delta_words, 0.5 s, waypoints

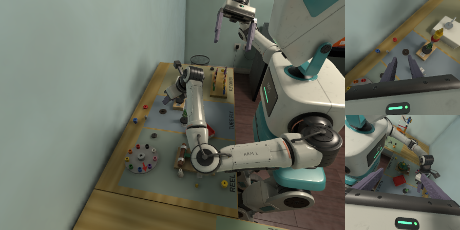R 237 334 768, -21 62 -76, -96 -28 4, 128. L -28 587 725, -37 80 46, 77 0 63, 37. Base. Camera 729, -1 69 73, 100 2 0

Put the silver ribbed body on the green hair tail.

R right 0 L left 119 down 78 away 8 cw 6
